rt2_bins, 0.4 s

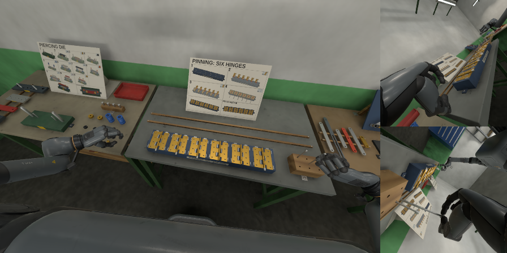R 413 -470 173, 96 27 -5, -26 96 14, 0, tips 17 36 108, 25 55 109, 6 44 63, -14 42 56. L 438 369 95, 37 -52 -77, -45 63 -64, 15, tips 17 -24 108, 26 -68 109, 6 -44 75, -13 -40 67. Base. Head 6 54. Camera 123 7 677, 59 6 -81, 10 -99 0

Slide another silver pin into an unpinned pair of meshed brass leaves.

0 101 164 124 89 108 164 255 128 128 128 128 128 128 128 128 128 128 128 128 128 128 128 128 128 128 213 128 128 128 128 128 128 128 128 128 128 128 128 128 128 128 128 128
